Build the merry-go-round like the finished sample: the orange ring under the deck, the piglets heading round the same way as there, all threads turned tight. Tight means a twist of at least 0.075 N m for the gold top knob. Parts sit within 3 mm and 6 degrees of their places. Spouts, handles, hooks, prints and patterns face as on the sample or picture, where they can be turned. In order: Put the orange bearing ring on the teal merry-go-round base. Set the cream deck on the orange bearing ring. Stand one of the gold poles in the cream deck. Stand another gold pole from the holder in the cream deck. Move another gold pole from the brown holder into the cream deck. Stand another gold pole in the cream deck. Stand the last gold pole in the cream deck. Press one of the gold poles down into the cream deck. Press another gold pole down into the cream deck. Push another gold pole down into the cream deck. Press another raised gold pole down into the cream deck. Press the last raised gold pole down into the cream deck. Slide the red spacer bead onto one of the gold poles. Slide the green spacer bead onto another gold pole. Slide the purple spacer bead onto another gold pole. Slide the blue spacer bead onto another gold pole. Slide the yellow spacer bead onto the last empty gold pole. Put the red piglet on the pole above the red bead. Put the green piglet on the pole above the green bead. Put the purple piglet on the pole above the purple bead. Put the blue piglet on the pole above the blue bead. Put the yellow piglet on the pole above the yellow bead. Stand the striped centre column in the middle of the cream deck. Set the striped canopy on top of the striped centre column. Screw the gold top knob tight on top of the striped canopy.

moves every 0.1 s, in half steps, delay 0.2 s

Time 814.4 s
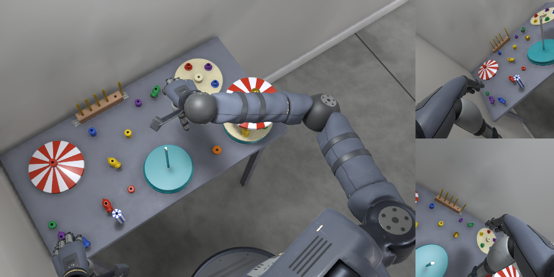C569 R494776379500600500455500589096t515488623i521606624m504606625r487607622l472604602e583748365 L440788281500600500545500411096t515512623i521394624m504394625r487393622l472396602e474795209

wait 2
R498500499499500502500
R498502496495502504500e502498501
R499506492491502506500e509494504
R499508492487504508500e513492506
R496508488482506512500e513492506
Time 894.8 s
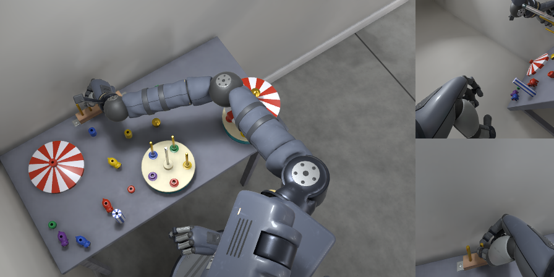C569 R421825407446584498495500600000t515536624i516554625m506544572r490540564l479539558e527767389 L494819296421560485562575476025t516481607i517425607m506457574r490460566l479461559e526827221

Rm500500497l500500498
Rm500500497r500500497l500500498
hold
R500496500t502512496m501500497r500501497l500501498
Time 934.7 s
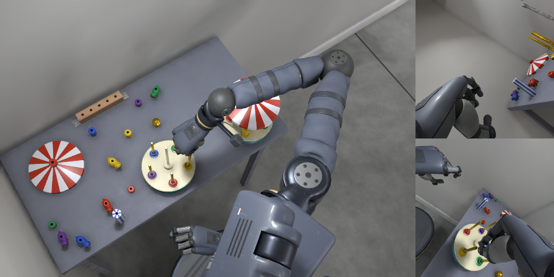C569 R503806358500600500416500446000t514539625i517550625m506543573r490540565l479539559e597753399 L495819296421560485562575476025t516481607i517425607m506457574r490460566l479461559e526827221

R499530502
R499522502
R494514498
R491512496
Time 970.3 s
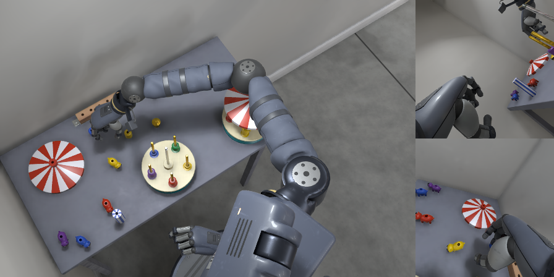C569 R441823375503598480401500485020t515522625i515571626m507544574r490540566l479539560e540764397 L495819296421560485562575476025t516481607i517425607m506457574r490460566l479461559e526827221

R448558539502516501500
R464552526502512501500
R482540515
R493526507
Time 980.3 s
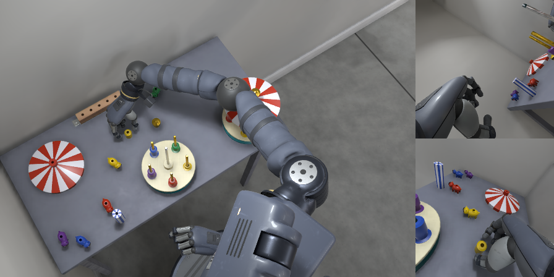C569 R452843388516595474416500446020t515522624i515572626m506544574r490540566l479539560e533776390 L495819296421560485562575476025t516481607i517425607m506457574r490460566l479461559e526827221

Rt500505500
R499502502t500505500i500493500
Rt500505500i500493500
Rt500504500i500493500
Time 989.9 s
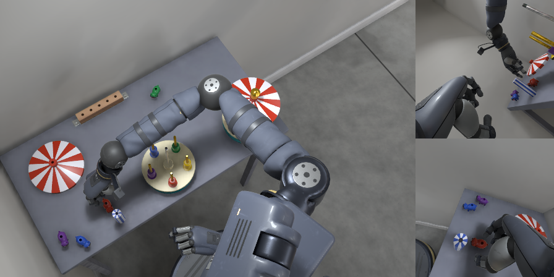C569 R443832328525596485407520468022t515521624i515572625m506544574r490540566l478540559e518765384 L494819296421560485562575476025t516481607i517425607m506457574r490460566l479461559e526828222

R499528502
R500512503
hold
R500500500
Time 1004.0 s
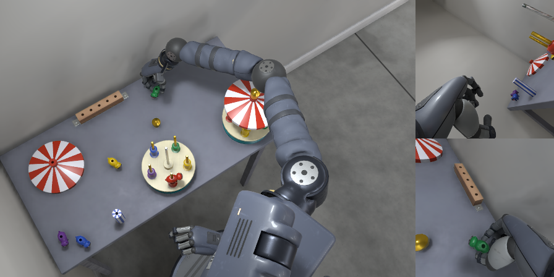C569 R473846428512596473408521533011t515527624i515563625m506543573r490540565l479539559e557769400 L495819296421560485562575476025t516481607i517425607m506457574r490460566l479461559e526827221

Ri502485495m500500497r500500497l501501498
Rm500500497l501501498
Rt501515496m500500497r500500497l500500498
R500496500m500500497r500500497l500500498
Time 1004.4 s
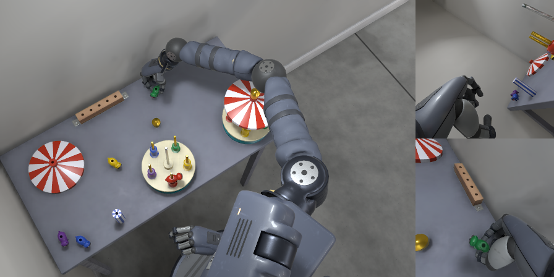C569 R473846428512596473408521533009t515528624i515563625m506544570r490540562l479540556e557769400 L495819296421560485562575476025t516481607i517425607m506457574r490460566l479461559e526827221

R501480498500502500500
R502462494500504500500m500500497r500501498l500501498
R506460485500514500500
R511466474500524500500
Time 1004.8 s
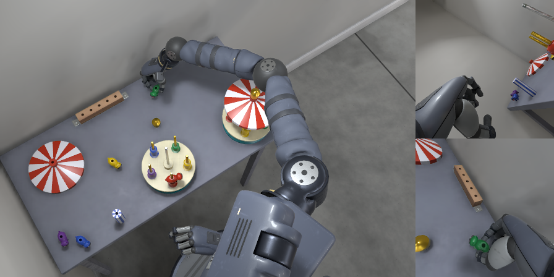C569 R473845428512596473408521533009t515528624i515562625m506544567r490540559l479540553e557768401 L495819296421560485562575476025t516481607i517425607m506457574r490460566l479461559e526827221

R513470468500528500500m500501498r500501499l500501499
R513472465497530500500e537464506
R513472465497532500500
R514470463497532500500r499501499
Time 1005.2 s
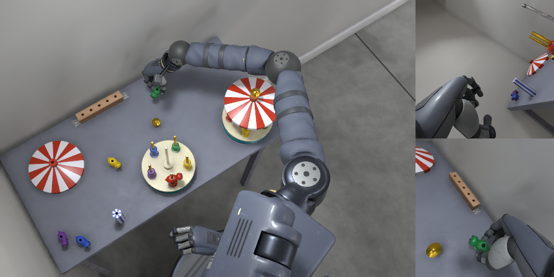C569 R475837423508596472414520547010t515528624i515562625m506544564r490541558l478541552e565761403 L495819296421560485562575476025t516481607i517425607m506457574r490460566l479461559e526827221

R515468462497534500500
R517466458497536500500
R515466457500538500500r500501499
R515466457500538500500
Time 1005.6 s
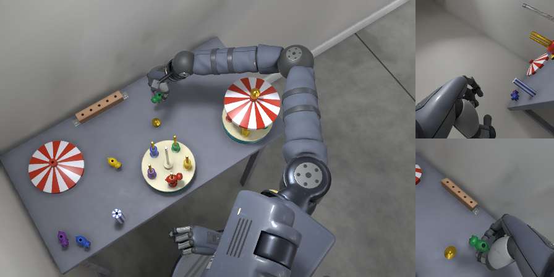C569 R478830414499595470430521568010t515528624i515562625m506545563r490542557l478542551e572755403 L495819296421560485562575476025t516481607i517425607m506457574r490460566l479461559e526827221

R517468455497538500500
R517468455497538500500
R515468454497538500500
R516470453497536500500e497488500
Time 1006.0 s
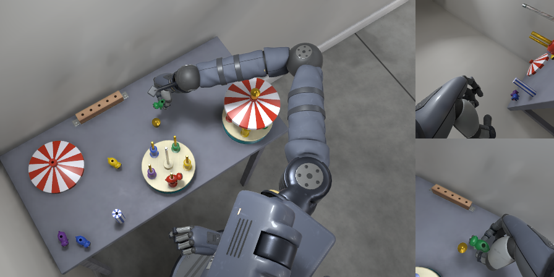C569 R481822405490595471451521585010t515528624i515562625m506545563r490543556l478542551e577752403 L495819296421560485562575476025t516481607i517425607m506457574r490460566l479461559e526827221

R516472453497536500500e492484501
R516472453499536502500
R517472451500538500500
R516472453498538499500
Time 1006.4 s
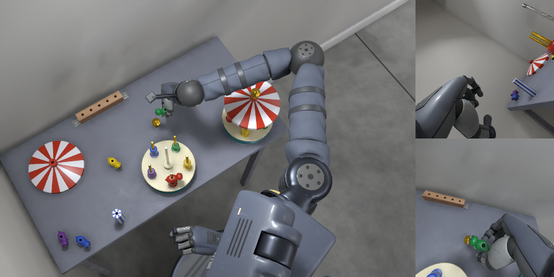C569 R485816395481595474476521595010t515528624i515562625m506545563r490543556l478542551e577750403 L495819296421560485562575476025t516481607i517425607m506457574r490460566l479461559e526827221

R516474453497536500500
R516474450499536502500
R517474451500538500500
R516476453500536500500
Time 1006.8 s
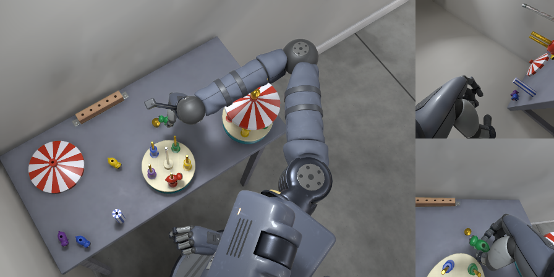C569 R488811386475594479500522598010t515528624i515562625m506545563r490543556l478542551e573749404 L495819296421560485562575476025t516481607i517425607m506457574r490460566l479461559e526827221

R514486459497530500500e459490496
R510496468497524500500 Le500500500
R507504480500514500500
R502508490500508500500
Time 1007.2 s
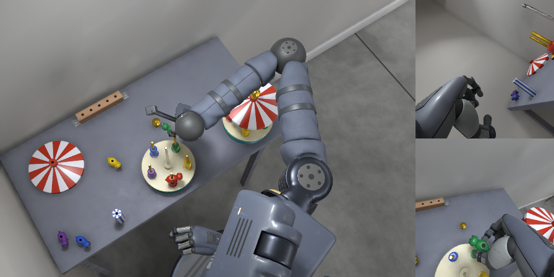C569 R491806376469594486525522594010t515528624i515562625m506545563r490543556l478542551e565747403 L495819296421560485562575476025t516481607i517425607m506457574r490460566l479461559e526826221

hold
hold
hold
R503504500498500496500
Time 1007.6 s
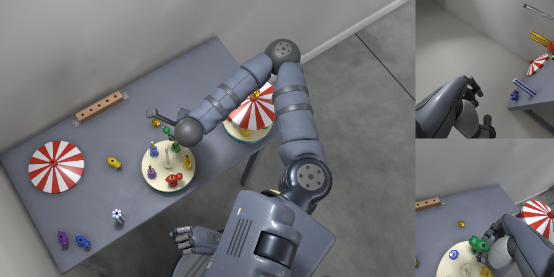C569 R492807373468594489532522592010t515528624i515562625m506545563r490543556l478542551e562748403 L495819296421560485562575476025t516481607i517425607m506457574r490460566l479461559e526827221

R503508500497500493500
R502508501
R500508500
R500512500
R500516500
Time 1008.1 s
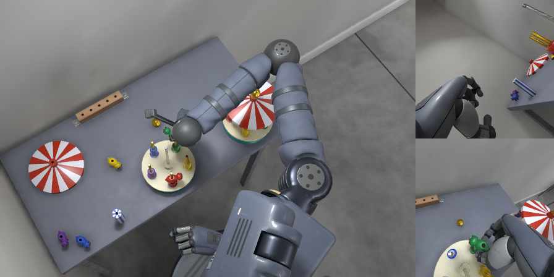C569 R492808373470595487532522592010t515528624i515562625m506545563r490543556l478542551e561749403 L495819296421560485562575476025t516481607i517425607m506457574r490460566l479461559e526827221

R500510500
R500504500
hold
hold
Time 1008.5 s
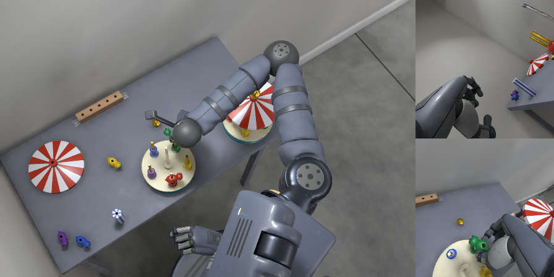C569 R492811374471595487532522592010t515528624i515562625m506545563r490543556l478542551e561750403 L495819296421560485562575476025t516481607i517425607m506457574r490460566l479461559e526827221

R501514498e494498498
R503530500501500498500
R503538500
R501544498
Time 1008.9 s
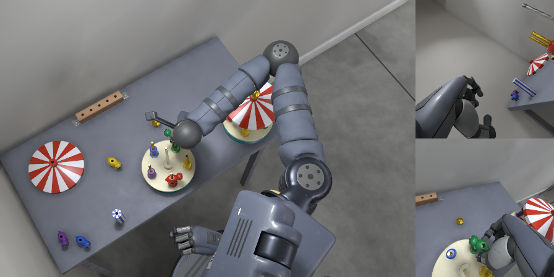C569 R492812373471595487533522592010t515528624i515562625m506545563r490543556l478542551e561750403 L495819296421560485562575476025t516481607i517425607m506457574r490460566l479461559e526827221

R501548498
R501550498
R500540500
R500526500t500512497i502488497
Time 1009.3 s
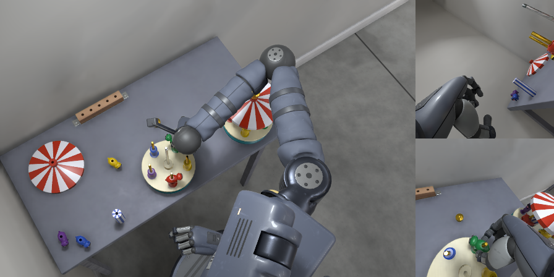C569 R493823373471595488533522592010t515528624i515562625m506545563r490543556l478542551e560755403 L495819296421560485562575476025t516481607i517425607m506457574r490460566l479461559e526827221

R500512500t500504499i501496499
Rt500499500i500501500
Rt500498500i500502500
Rt500497500i499503500
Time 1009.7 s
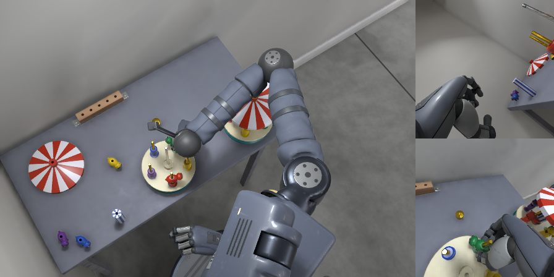C569 R493828373471595488533522592011t515528624i515563626m506545563r490543556l478542551e559758402 L495819296421560485562575476025t516481607i517425607m506457574r490460566l479461559e526827221

Rt500496500i500504500
Rt500494500i500507500m500500502r500500503l501498502
Rt500497500m500499507r500499504l500499503
Rm500499509r500498507l501498506
Rr500499504
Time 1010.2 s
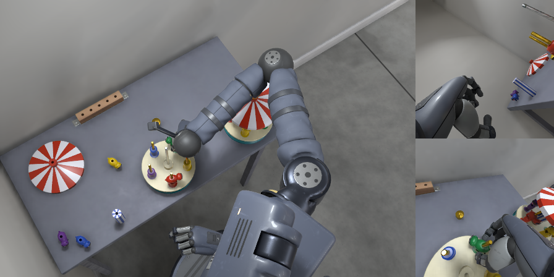C569 R493828373471595488533522592018t515523624i515568626m506545563r490542556l478541552e559758402 L495819296421560485562575476025t516481607i517425607m506457574r490460566l479461559e526827221

Rm500500505r500500504l500500503
Rr500500502l500500502
Rr500500502l500500502
Rr500500502
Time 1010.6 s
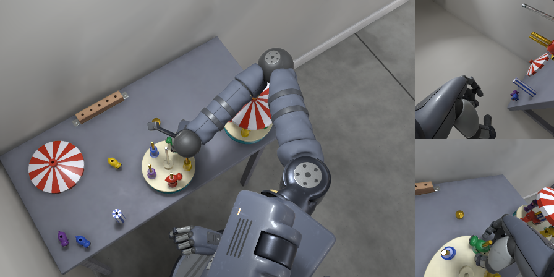C569 R493828373471595488533522592021t515522624i515572626m506544572r490541563l479539557e559758402 L495819296421560485562575476025t516481607i517425607m506457574r490460566l479461559e526827221

Rr500500502
R500496500r500499501
R500478500r500499501
R500454500e502474501
R500430497e505462503
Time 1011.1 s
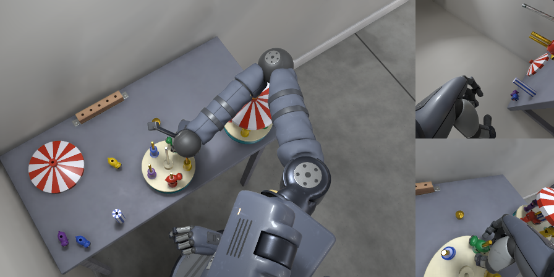C569 R493828373471595488533522592021t515522624i515572626m506543574r490541566l478539559e559758403 L495819296421560485562575476025t516481607i517425607m506457574r490460566l479461559e526827221

R500412497e503454502
R497402498e504450501
R493400495e497452498
R485418487501494498500e485460497
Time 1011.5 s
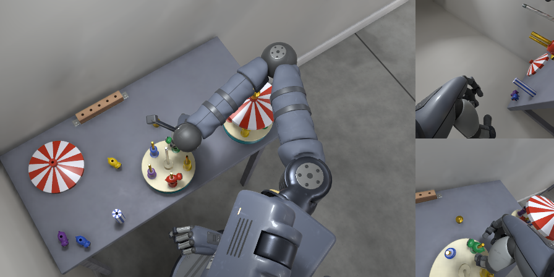C569 R493813373471595488533522592021t515522624i515572626m506543574r490540566l478539559e560750403 L495819296421560485562575476025t516481607i517425607m506457574r490460566l479461559e526826221

R475444480503486500500e475470494
R470470477503478500500e475482494
R468484475502474501500
R468496475502470501500
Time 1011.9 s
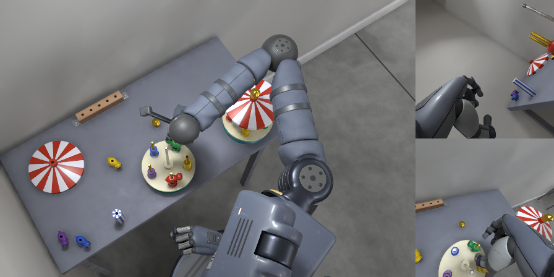C569 R491797371472595488530521593021t515522624i515572626m506543574r490540566l478539559e558742402 L495819296421560485562575476025t516481607i517425607m506457574r490460566l479461559e526827221

R465504473502468501500
R460512470504466501500
R456516465504464501500
R453518462504464501500
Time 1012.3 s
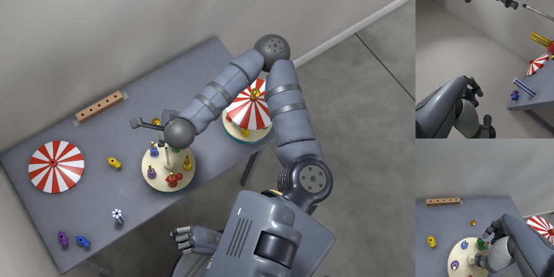C569 R484794366474595484510520598021t515522624i515572626m506543574r490540566l478539559e552741401 L495819296421560485562575476025t516481607i517425607m506457574r490460566l479461559e526827221

R452520461502464501500e462504488
R452520461502462501500
R453520462503462502500
R453520462503464502500
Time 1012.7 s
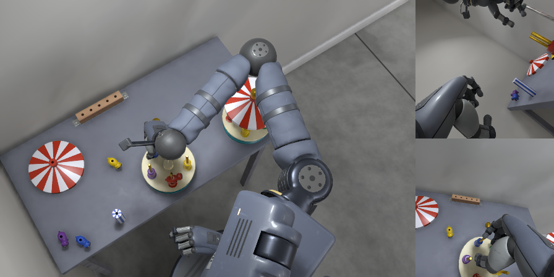C569 R474798358479596480484516597021t515522624i515572626m506543574r490540566l478539559e544742399 L495819296421560485562575476025t516481607i517425607m506457574r490460566l479461559e526827221

R453520462504464501500
R452522461504462501500
R452522461502462501500e469506485
R453522462502464501500
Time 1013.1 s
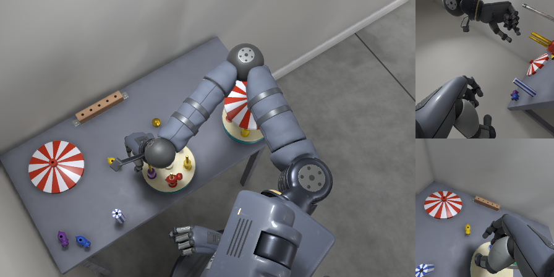C569 R463803349486596477454514588021t515522624i515572626m506543574r490540566l478539559e536744396 L495819296421560485562575476025t516481607i517425607m506457574r490460566l479461559e526827221

R455522463503464502500
R455526463503462502500
R455526463502462504500
R455528463499464504500e473516483
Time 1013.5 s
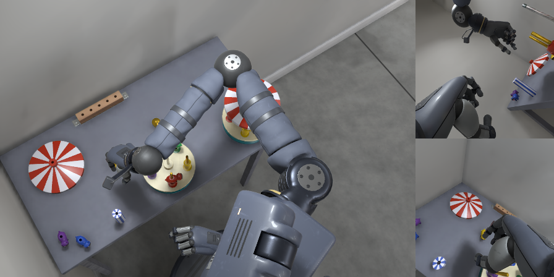C569 R452808340492597476431512572021t515522624i515572626m506543574r490540566l478539559e529747392 L495819296421560485562575476025t516481607i517425607m506457574r490460566l479461559e526827221

R456528465499464504500e474514482
R456528465499464504500e474514482
R456530465501464506500 Le500500500
R456530465502464504500
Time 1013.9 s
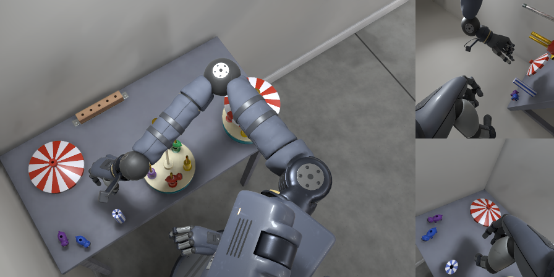C569 R443814333497597476414510550021t515522624i515572626m506543574r490540566l478539559e522750389 L495819296421560485562575476025t516481607i517425607m506457574r490460566l479461559e526827221

R456530465500462503500
R456532465499462504500
R456532465499464504500
R456532465501464506500
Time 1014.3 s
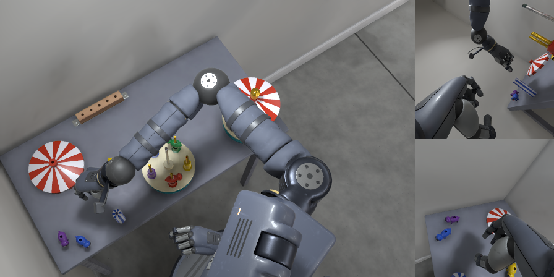C569 R433821325502597476403507524021t515522624i515572626m506543574r490540566l478539559e516754383 L495819296421560485562575476025t516481607i517425607m506457574r490460566l479461559e526827221

R456532465501464506500
R456530465501462506500
R458532463500462503500
R456530465502462504500
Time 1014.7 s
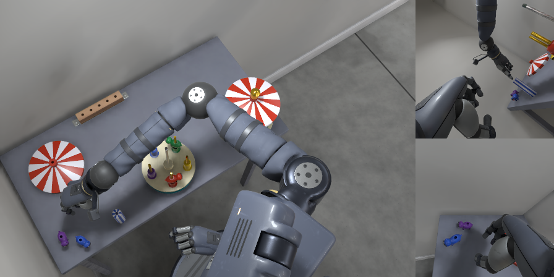C569 R424828317505597477400504496021t515522624i515572626m506543574r490540566l478539559e509759376 L495819296421560485562575476025t516481607i517425607m506457574r490460566l479461559e526827221

R456530465501464506500e477564439
R460530467501464506500e478568431
R463532469502466504500
R468534475502472504500
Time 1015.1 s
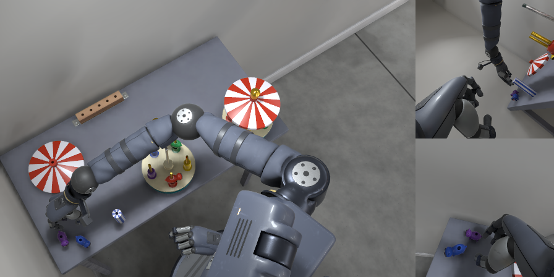C569 R415833310508597479404502472021t515522624i515572626m506543574r490540566l478539559e502769363 L495819296421560485562575476025t516481607i517425607m506457574r490460566l479461559e526827221

R478536482500480503500
R489530492
R497520498502496501500
R499510502
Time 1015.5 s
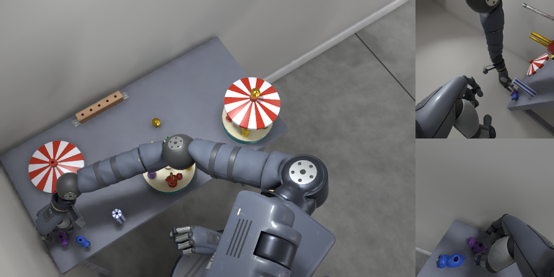C569 R408842304511598481413500450021t515522624i515572626m506543574r490540566l478539559e497778347 L494819296421560485562575476025t516481607i517425607m506457574r490460566l479461559e526827221

hold
hold
R500500500
hold
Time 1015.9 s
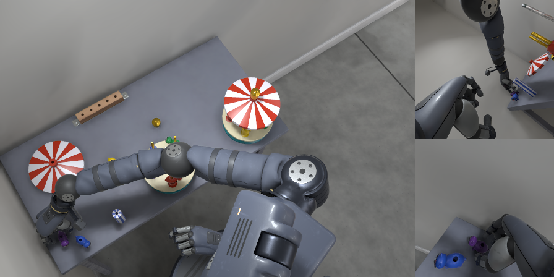C569 R407844303511598482414500448021t515522624i515572626m506543574r490540566l478539559e496779343 L495819296421560485562575476025t516481607i517425607m506457574r490460566l479461559e526827221

R500506500
R500512500t501503501i500495500
R501510498t501504501
Rt500504500i500494500
Rt500505500i500494500
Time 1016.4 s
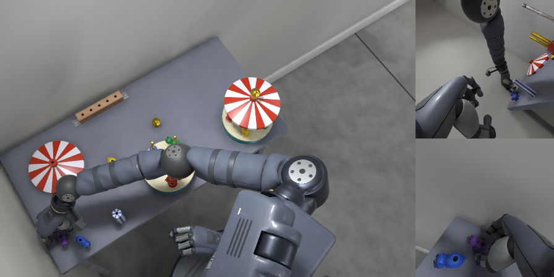C569 R407846304511598482414500448020t515522624i515572626m506543574r490540566l478539559e496780343 L495819296421560485562575476025t516481607i517425607m506457574r490460566l479461559e526827221

Rt500506500i500494500
Ri500494500
Rt500503499i500496499
Rt500508497i501490497m500500498r500500498l501500499
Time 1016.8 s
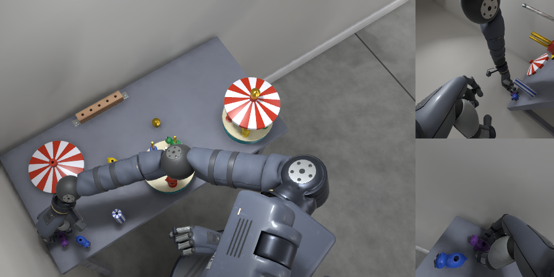C569 R407846303511598482414500448012t515527625i515565626m506543574r490540566l478539559e496780342 L495819296421560485562575476025t516481607i517425607m506457574r490460566l479461559e526827221

Rt501514495i503484494m500500497r500500497l501500497
Rt501516495
Rt501517495i502485495m500500497r500500497
Rm500500497r500500497l500500498
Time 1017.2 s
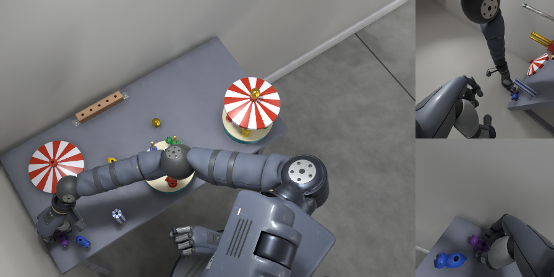C569 R407846303511598482414500448011t515527624i515563626m506544573r490540565l479539559e496780342 L495819296421560485562575476025t516481607i517425607m506457574r490460566l479461559e526827221

Rm500500497l500500498
Rm500500497r500500497l500501498
hold
R500496500m500500497r500501497l500501498
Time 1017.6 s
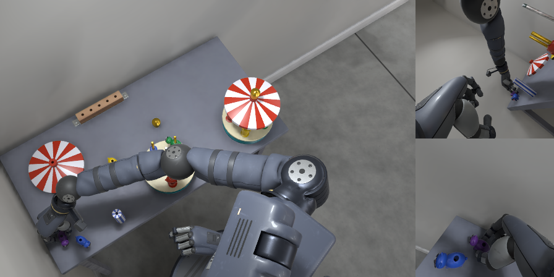C569 R407846303511598482414500448010t515528624i515562625m507544568r490540561l479540555e496780342 L495819296421560485562575476025t516481607i517425607m506457574r490460566l479461559e526827221

R502478501
R508460506m500500497r500501498l500501498
R523452519
R541452532m500501498r500501498l500501498
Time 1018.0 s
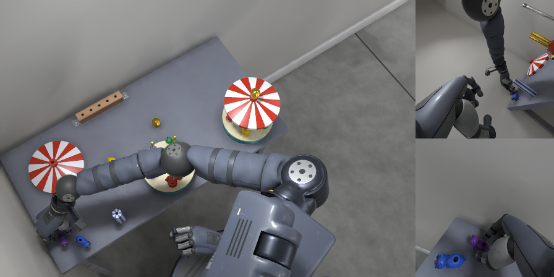C569 R408843303511598482414500448010t515528624i515562625m507544565r490541558l478541553e496779344 L494819296421560485562575476025t516481607i517425607m506457574r490460566l479461559e526827221

R553452540501500498500e532470591
R554450541501500496500e533462582
R556448539501498496500r499502499
R557446540
